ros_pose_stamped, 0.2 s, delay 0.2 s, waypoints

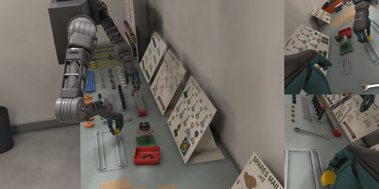R 131 -78 65, 1 -1 -100, 64 76 0, 29, tips 14 24 124, 25 68 125, 6 69 125, -10 41 58. L 262 177 198, 1 0 -100, -34 94 -1, 96, tips 15 12 123, 23 -106 124, 6 -107 126, -10 -40 66. Camera 85 -1766 1024, 11 90 -41, 98 -16 -9
right_pose: {position: {x: 0.1307, y: -0.0783, z: 0.0650}, orientation: {x: 0.343, y: 0.939, z: -0.002, w: 0.005}}
right_gripper: {position: 0.0292}
right_thumb: {thumb_x: 0.0139, thumb_y: 0.0242, thumb_z: 0.1241}
right_index: {index_x: 0.0246, index_y: 0.0678, index_z: 0.1252}
right_middle: {middle_x: 0.0064, middle_y: 0.0691, middle_z: 0.1253}
right_ring: {ring_x: -0.0098, ring_y: 0.0412, ring_z: 0.0577}
left_pose: {position: {x: 0.2622, y: 0.1769, z: 0.1985}, orientation: {x: -0.173, y: 0.985, z: -0.003, w: 0.006}}
left_gripper: {position: 0.0960}
left_thumb: {thumb_x: 0.0151, thumb_y: 0.0121, thumb_z: 0.1230}
left_index: {index_x: 0.0235, index_y: -0.1060, index_z: 0.1242}
left_middle: {middle_x: 0.0065, middle_y: -0.1068, middle_z: 0.1257}
left_ring: {ring_x: -0.0099, ring_y: -0.0405, ring_z: 0.0657}

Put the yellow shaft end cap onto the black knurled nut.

right_pose: {position: {x: 0.1857, y: -0.1020, z: 0.1432}, orientation: {x: 0.343, y: 0.939, z: -0.002, w: 0.004}}
right_gripper: {position: 0.0138}
right_thumb: {thumb_x: 0.0185, thumb_y: 0.0543, thumb_z: 0.1129}
right_index: {index_x: 0.0217, index_y: 0.0527, index_z: 0.1205}
right_middle: {middle_x: 0.0057, middle_y: 0.0532, middle_z: 0.1193}
right_ring: {ring_x: -0.0098, ring_y: 0.0431, ring_z: 0.0555}
left_pose: {position: {x: 0.2624, y: 0.1767, z: 0.1985}, orientation: {x: -0.173, y: 0.985, z: -0.003, w: 0.006}}
left_thumb: {thumb_x: 0.0151, thumb_y: 0.0122, thumb_z: 0.1232}
left_index: {index_x: 0.0234, index_y: -0.1061, index_z: 0.1245}
left_middle: {middle_x: 0.0064, middle_y: -0.1075, middle_z: 0.1257}
left_ring: {ring_x: -0.0099, ring_y: -0.0404, ring_z: 0.0648}
